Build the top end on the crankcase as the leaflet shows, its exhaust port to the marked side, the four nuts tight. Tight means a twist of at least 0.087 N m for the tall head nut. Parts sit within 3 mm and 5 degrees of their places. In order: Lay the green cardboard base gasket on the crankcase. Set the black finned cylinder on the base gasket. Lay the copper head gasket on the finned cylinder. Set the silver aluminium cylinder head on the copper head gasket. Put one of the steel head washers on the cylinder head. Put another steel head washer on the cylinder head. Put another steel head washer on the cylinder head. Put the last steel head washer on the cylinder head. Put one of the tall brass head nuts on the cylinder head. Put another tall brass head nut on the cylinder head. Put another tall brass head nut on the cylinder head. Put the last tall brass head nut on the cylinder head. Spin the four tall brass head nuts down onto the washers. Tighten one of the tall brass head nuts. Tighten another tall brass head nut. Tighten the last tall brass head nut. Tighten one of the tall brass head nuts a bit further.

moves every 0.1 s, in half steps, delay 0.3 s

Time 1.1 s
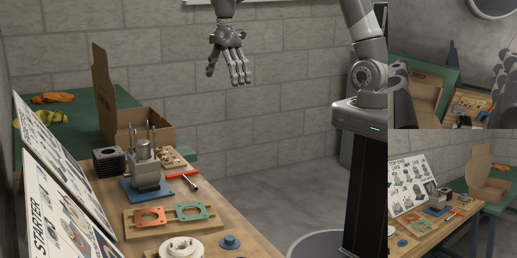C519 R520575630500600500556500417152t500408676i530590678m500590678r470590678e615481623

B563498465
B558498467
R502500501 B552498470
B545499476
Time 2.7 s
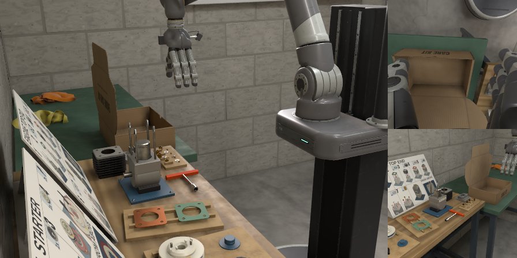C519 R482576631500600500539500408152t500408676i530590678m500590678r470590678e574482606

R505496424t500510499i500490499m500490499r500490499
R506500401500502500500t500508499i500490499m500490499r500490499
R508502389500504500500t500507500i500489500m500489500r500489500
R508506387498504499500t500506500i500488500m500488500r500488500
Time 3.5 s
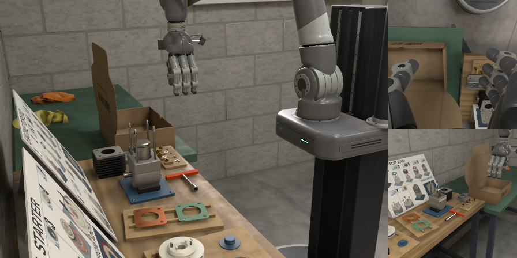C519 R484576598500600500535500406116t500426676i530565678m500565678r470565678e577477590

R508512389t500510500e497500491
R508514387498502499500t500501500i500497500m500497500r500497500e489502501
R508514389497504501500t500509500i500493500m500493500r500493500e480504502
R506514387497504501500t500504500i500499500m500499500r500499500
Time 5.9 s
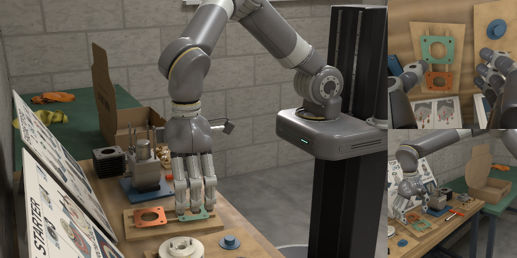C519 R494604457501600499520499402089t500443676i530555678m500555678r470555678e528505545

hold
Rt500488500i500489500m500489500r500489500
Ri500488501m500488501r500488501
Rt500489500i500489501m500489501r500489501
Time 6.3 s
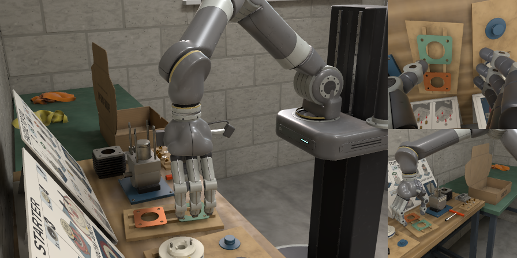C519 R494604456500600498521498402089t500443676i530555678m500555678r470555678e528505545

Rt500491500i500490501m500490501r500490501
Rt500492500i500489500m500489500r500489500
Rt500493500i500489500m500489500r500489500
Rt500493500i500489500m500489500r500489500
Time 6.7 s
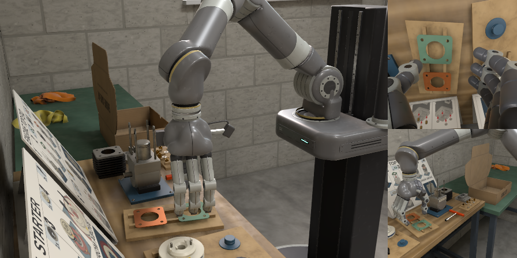C519 R494604456500600498521498402089t500430676i530542679m500542679r470542679e528505545

Rt500493500i500489500m500489500r500489500
Rt500493499i500489499m500489499r500489499
Rt500493499i500492499m500492499r500492499
hold
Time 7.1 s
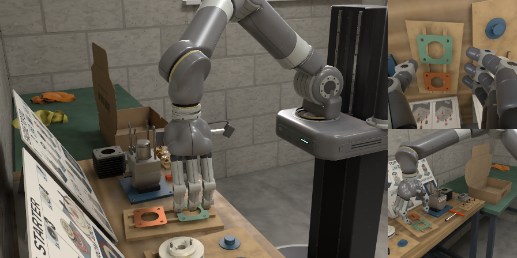C519 R494604456500600498521498402084t500422676i530529679m500529679r470529679e528505545

Rt500497500
Rt500498500
R503504503t500498500
R506508508
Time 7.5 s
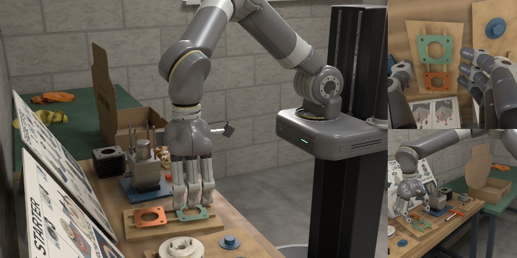C519 R494604456500600498521498402083t500415676i530521678m500521678r470521678e528505545

R507518513
R508528513t500499500
R507536511
R504540508
R503536505
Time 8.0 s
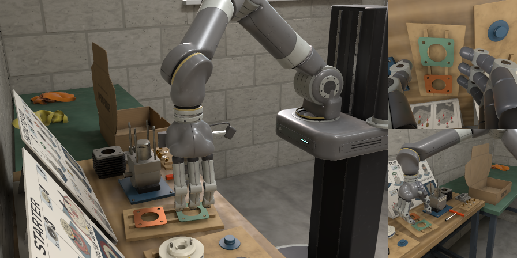C519 R495607458500600498521498402085t500413675i530521678m500521678r470521678e528505547

R501526503
R500516500
R500508500
hold
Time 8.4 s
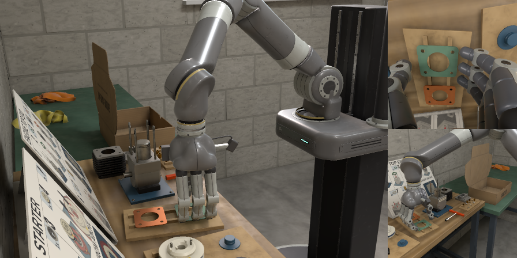C519 R496615460500600498521498402085t500412675i530521678m500521678r470521678e526507546

hold
hold
Rt500502500
Rt500509503
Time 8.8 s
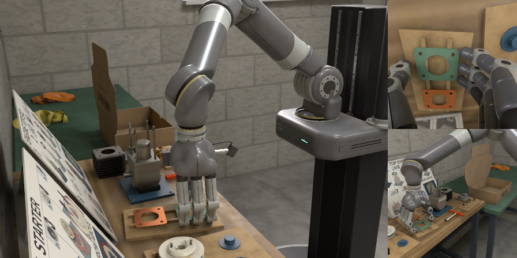C519 R496617460500600498521498402085t500412675i530521678m500521678r470521678e526507546

Rt500509503
Rt500510503
Rt500510503
Rt500510502
R500502500498498499500t500510502
Rt500510502
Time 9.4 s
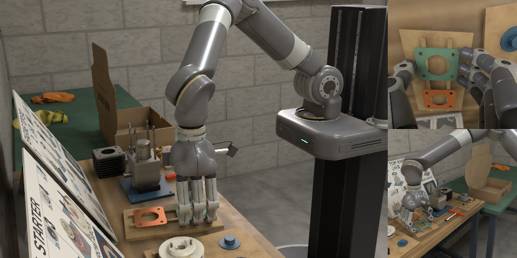C519 R496617460500600498521498402077t500421678i530521678m500521678r470521678e526507546

R500502500t500510502i500499500m500499500r500499500
Rt500510502m500498500r500498500
Ri500497499m500497499r500497499
Ri500496498m500496498r500495498
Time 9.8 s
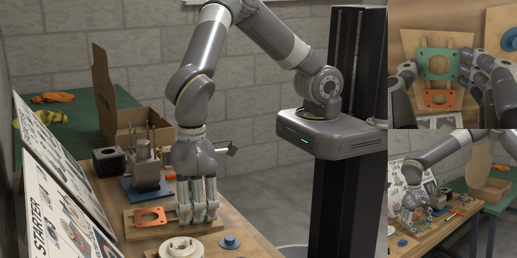C519 R496617460500600498521498402072t500427679i530522678m500522679r470522679e526507546

Ri500495498m500495498
R500502500
R500500500
R500494500
R500488500
R500482500i500501501m500501501r500501501e500496508
R500474500t500507501i500502501m500502501r500502501
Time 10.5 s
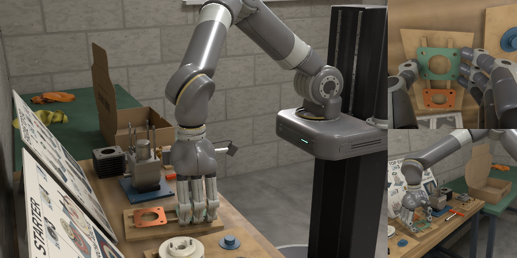C519 R496617460500600498521498402070t500427680i530521678m500521678r470521678e526507546

R500472500t500507501i500502501m500503501r500503501
R500476500t500507501
R500484500t500507501
R500490500t500507501i500497499m500497499r500497499
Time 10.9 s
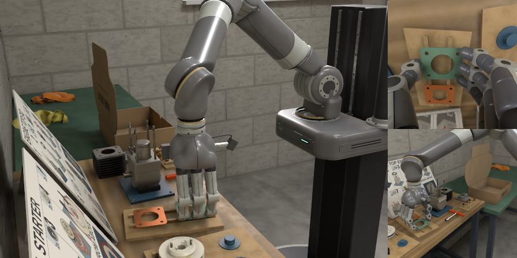C519 R496612460500600497521497402065t500433681i530521678m500521678r470521678e527505548

R500494500
hold
Rt500506501
Ri500495498m500494498r500494498
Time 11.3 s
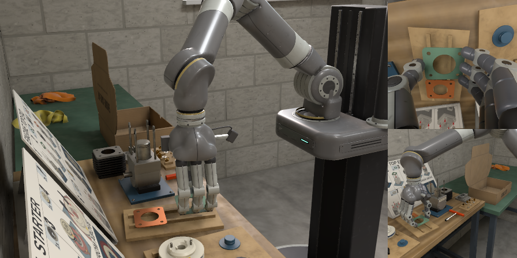C519 R496608460501600498521497402064t500436681i530523679m500523679r470523679e528504548

R500498500
R499486502i500494498
R497470503500498500500
R493446510498496499500
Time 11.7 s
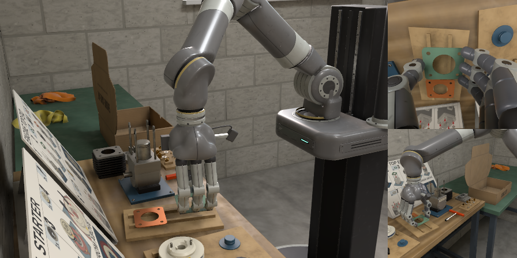C519 R496608460501600498521498402064t500435681i530522678m500522678r470522678e528504548

R488424517498496499500
R480408529498494499500
R471402539499494497500e519474540
R460408554497494497500
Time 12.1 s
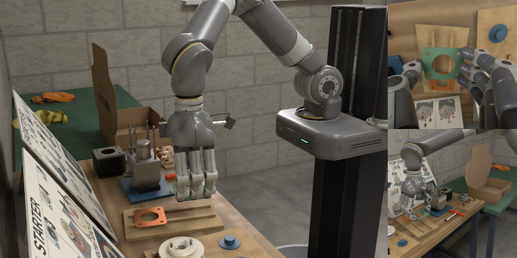C519 R495597462501600496524496403064t500435681i530522678m500522678r470522678e532500552

R452418567497492497500
R448430574499492497500
R439444579498492499500
R433464586499494497500
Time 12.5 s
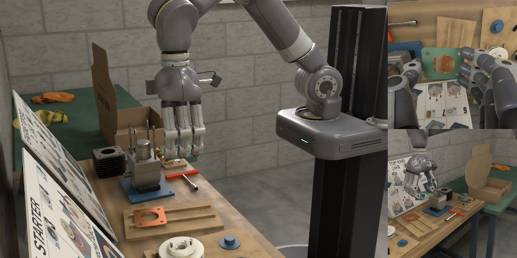C519 R487576473502600494529493405064t500435681i530522678m500522678r470522678e536494561

R434478588499494497500
R442498578498494499500e487508540
R455510563498494499500
R470518543
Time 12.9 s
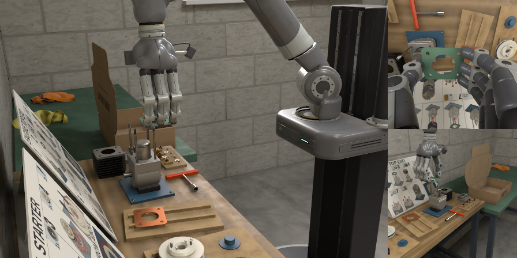C519 R474567490503600492534491406064t500435681i530522678m500522678r470522678e537492568

R483518522500498500500
R493510508
hold
hold
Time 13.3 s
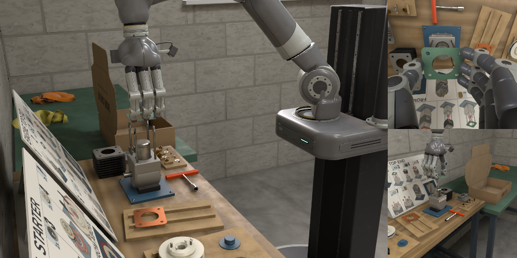C519 R465570502504599490537489408064t500435681i530522678m500522678r470522678e534494576

hold
hold
hold
hold
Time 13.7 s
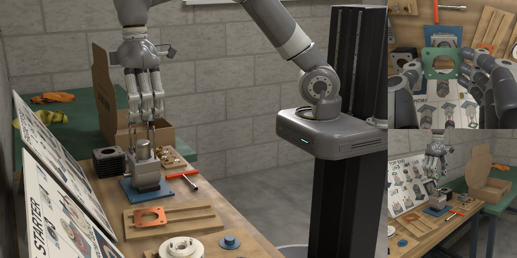C519 R465570502504599491537490408064t500435681i530522678m500522678r470522678e534494576

R500502500
R501504498
R501506498502500501500
R501508498502498501500
R501510496
R499510497
R500510500
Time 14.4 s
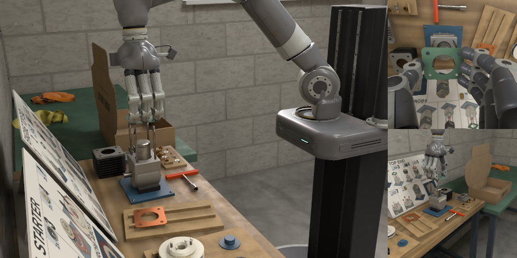C519 R465571502504600491538490408064t500435681i530522678m500522678r470522678e534495576

R500510500
R500510500
R500508500
R500508500502500501500
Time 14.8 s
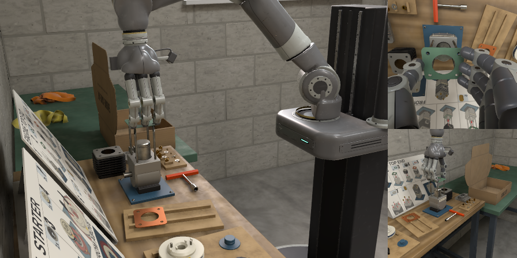C519 R465574502504600491538491408064t500435681i530522678m500522678r470522678e533495575

hold
R500504500
hold
hold
